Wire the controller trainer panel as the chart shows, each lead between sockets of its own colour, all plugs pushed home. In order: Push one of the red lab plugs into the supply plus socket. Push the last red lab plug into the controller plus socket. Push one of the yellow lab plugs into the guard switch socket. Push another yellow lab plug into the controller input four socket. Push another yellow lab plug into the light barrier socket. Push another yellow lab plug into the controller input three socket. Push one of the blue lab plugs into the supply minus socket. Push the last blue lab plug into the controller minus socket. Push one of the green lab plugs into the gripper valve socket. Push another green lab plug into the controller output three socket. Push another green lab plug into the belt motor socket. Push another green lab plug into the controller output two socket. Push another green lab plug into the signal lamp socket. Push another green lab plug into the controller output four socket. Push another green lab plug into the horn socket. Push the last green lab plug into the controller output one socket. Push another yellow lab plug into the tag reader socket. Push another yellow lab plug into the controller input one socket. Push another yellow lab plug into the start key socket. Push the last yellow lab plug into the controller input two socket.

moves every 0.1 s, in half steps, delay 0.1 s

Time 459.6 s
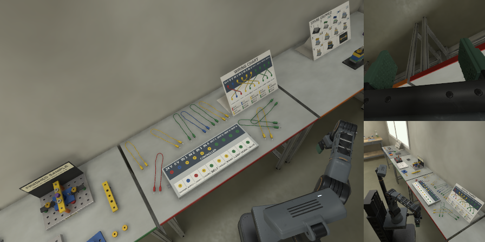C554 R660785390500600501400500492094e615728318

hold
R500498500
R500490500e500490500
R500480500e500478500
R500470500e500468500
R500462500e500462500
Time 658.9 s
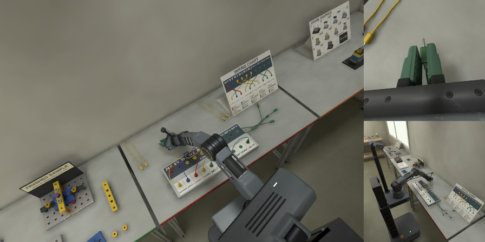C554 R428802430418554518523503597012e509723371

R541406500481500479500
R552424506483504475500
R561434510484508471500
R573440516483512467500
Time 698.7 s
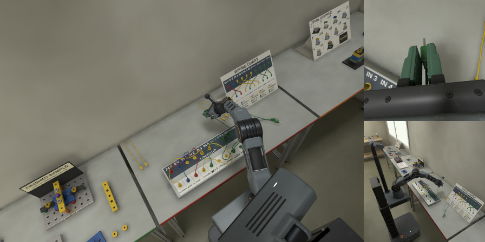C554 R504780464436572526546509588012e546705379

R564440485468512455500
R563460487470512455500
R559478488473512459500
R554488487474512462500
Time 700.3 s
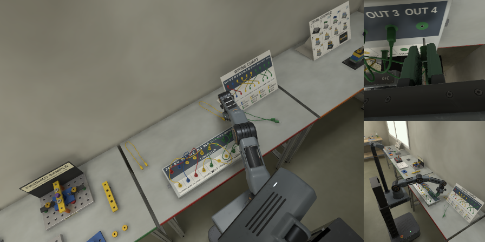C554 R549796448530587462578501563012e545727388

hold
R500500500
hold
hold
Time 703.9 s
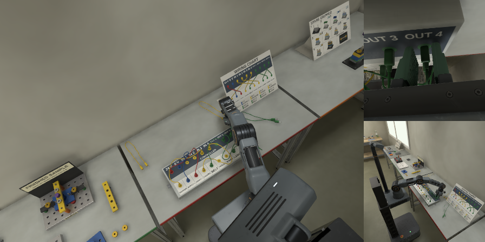C554 R550806447531587461578501563024e545731389

R489452525511490504500
R491416535515478505500
R497394537514464507500
R511394534507450507500
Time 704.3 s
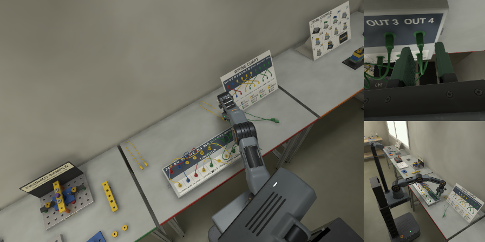C554 R548793453532590472570497571032e545725387

R526410525498442502500
R537430519492438500500
R540444514487438498500
R541456510485438497500
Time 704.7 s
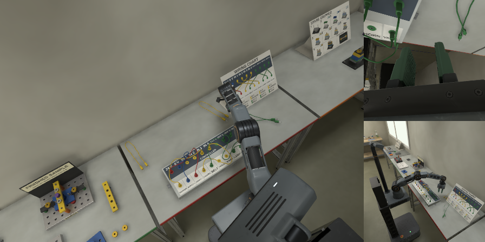C554 R554776458539591485535500594032e546714383

R540462508482440493500
R540468508480440492500
R540472508478442492500
R540476508476442491500
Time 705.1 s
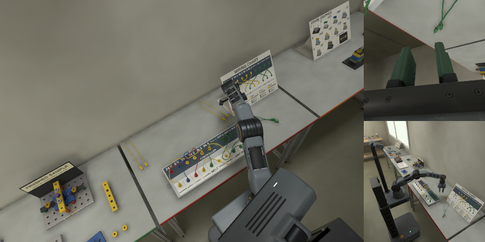C554 R562768459548588493492512599032e548709381

R540482508474442491500
R538488508471444490500
R538492506469446488500
R538494506469446488500
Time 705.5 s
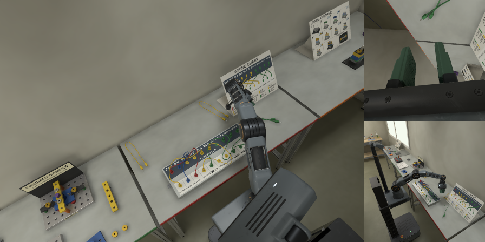C554 R571765461556583498455532583032e550706380

R538496508467446488500
R538498508465448487500
R538502508463450487500
R536504507463450487500
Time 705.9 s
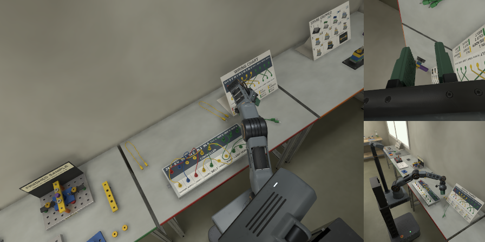C554 R579764462563577501433554551032e552706380

R536506507463450487500
R536508507460452486500
R537510509458454486500
R537514509458454486500
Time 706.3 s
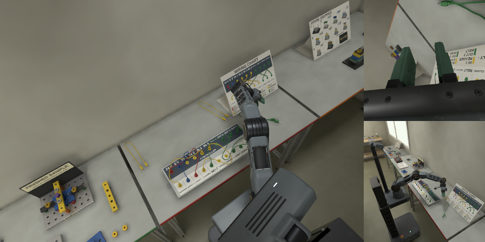C554 R587765464570572503428569508032e554707381

R536516507458456486500
R536518507456456486500
R537522509454458487528
R535528509454458487500
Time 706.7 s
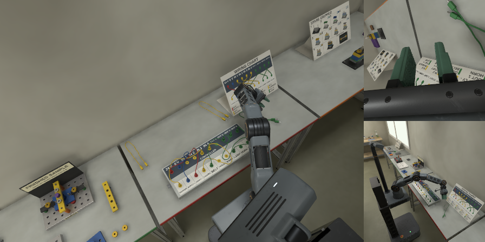C554 R594769466575566505440571463032e556710382

R535532509454458485500
R534536507452460485500
R534540507452462487500
R534544507451462488500
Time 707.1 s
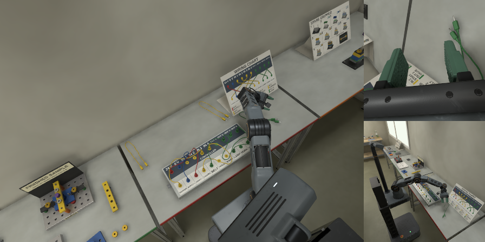C554 R602776467580560506463557426060e558716385

R534546507450462486500
R534552505450462486500
R532560506451464488500
R529572504451466488500
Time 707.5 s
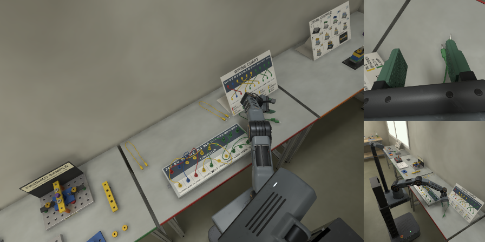C554 R609786469583555508491528404060e561723388

R527580503455470489500
R518572498470480494500
R510554498485490497500
R502528500
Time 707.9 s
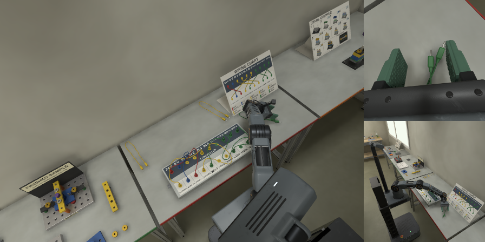C554 R614801469585552508509501400060e564736390

R500510500500498500500
hold
hold
R500510502500504500462
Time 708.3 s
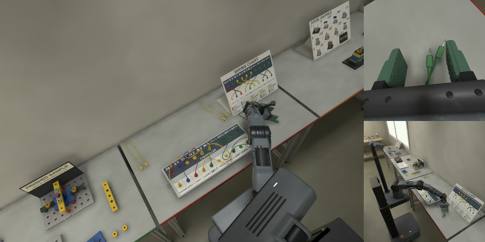C554 R614804469585552509511500401060e564738391

R500520502500506500500
R502528502500508500500
R503526504502508500500
R502530502
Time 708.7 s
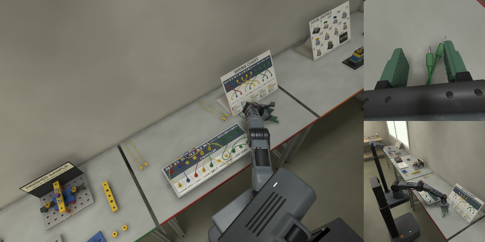C554 R614808470585552505506500400049e564744391

R500532500
R500528500
R500520500
R500510500
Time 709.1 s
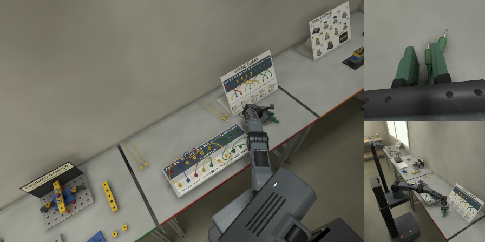C554 R614814470586552504505500400022e564753391

hold
hold
R500504500
R500506500500500500478
hold
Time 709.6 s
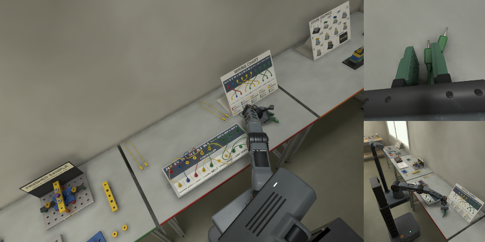C554 R614815470586551504505500400022e564754391

hold
hold
hold
hold
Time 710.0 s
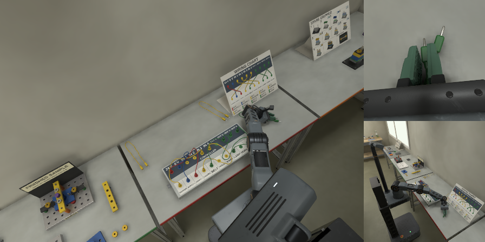C554 R614815470586551504505500400012e564755391

hold
hold
R500502500500500500514
R500502500500500500506
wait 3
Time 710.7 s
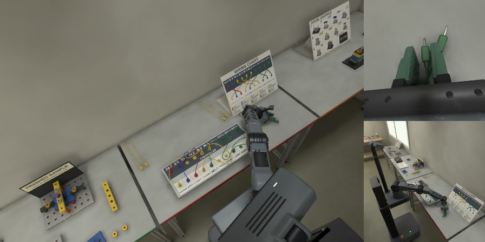C554 R614815470586551504505500400025e564755391

hold
hold
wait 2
R504502501
R506502501500500500482
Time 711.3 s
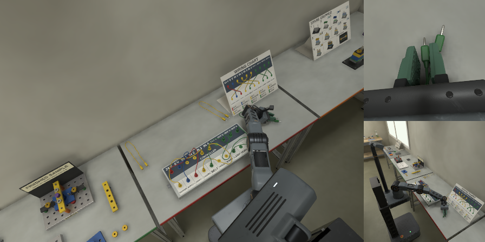C554 R614815470586551504505500400018e564755391

hold
hold
hold
hold
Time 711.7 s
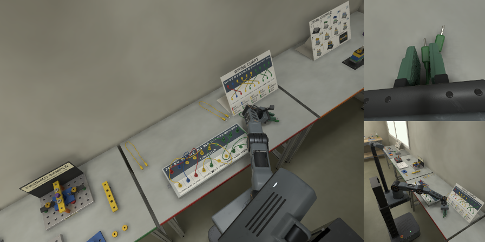C554 R615815470586551504505500400015e564756391

hold
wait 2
R500490502
R500472502
R502442502
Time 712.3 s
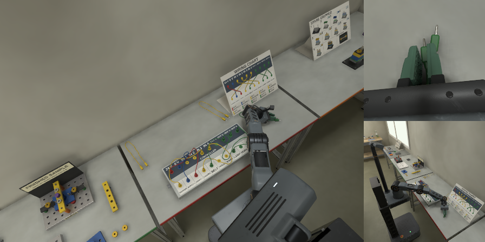C554 R615815470586551504505500400012e564755391

R502414500
R504386497505502503500
R505368495508502509500
R509358494515498515500
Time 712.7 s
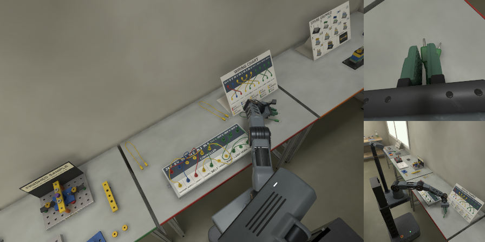C554 R615798470585552505505501400012e564738391

R513358495520492518500
R514358497527486521500
R512356498533482522500
R514356497541478522500
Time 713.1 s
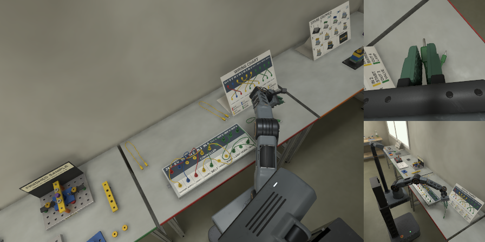C554 R618769469578560517509516402012e567710381

R514356499545476521500
R514354499547478519500
R512350500548480515500
R512350498549482510500
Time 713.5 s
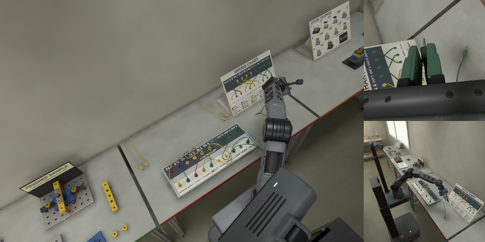C554 R620738468564560548520548415012e569689364

R514348497551484508500
R514346499550488506500
R514346499547490503500
R510350498541494502500
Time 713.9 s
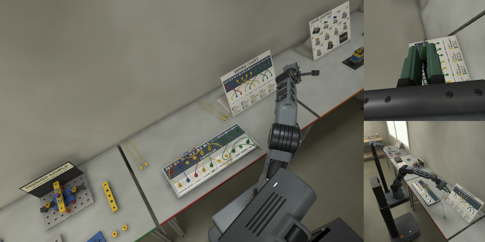C554 R623706467553541574524576440012e569680351

R508352498537500503500
R500356502535500503500
R495366503533500503500
R486376503532496506500
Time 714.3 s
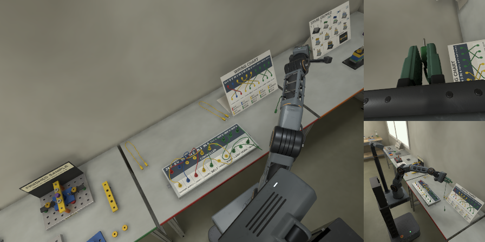C554 R624675467551520584524590464012e569678347

R478390504530494506500
R466416505524492507500
R455446507518490511500
R443472510511486514500
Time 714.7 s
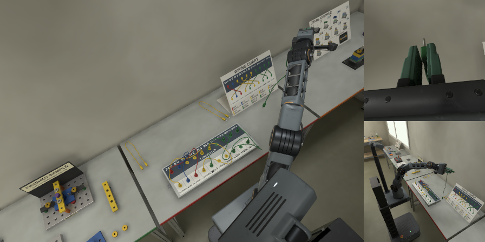C554 R620653468547505588520597484012e569678349

R435490509507484515500
R424500509503482516500
R412504510502480518500
R400504512502478518500
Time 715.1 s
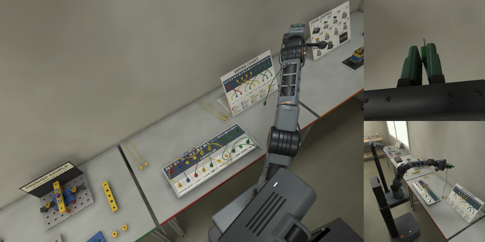C554 R607649470537503593511599492012e566677347

R391504514502476518500
R379504517502474518500
R371502516501474516500
R364502516501472516500
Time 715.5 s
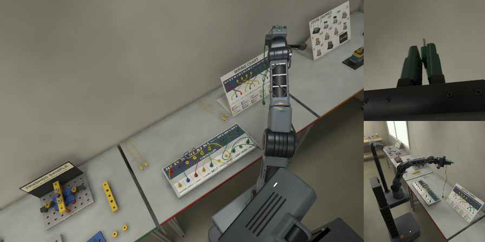C554 R584650472520506598499600494012e561676345

R360502516502470518500
R358502517502470518500
R358502517502470518500
R358502517502470518500
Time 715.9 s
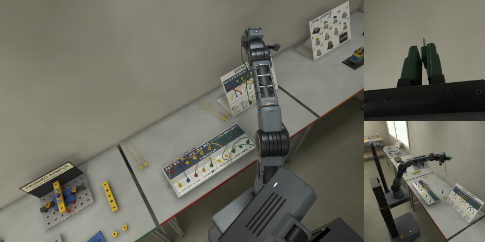C554 R556650476500506600488599494012e556676347

R358500517502472518500
R358500515502472518500
R360500514504472520500
R366500513506472519500
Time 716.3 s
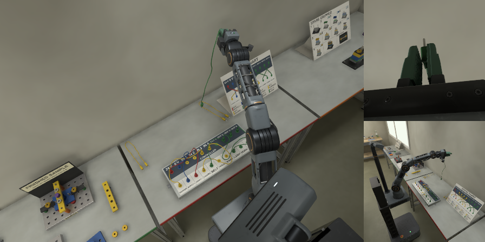C554 R526650479479503598477597491012e550680353

R372498514506474519500
R380498512508476521500
R388508513506478521500
R399556523495480515500
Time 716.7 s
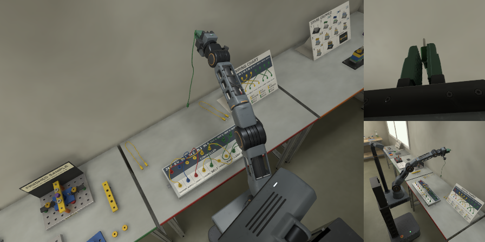C554 R499650482461495592465593490012e541688362

R406604531484482511500
R420608527480484510500
R435576509484486511500
R453528489489488515500
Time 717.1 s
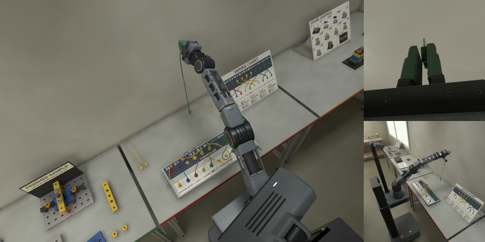C554 R480667487450498586458588478012e534699370

R467506480491490514500
R482548481477492509500
R491612486464494501500
R507650482455498499500
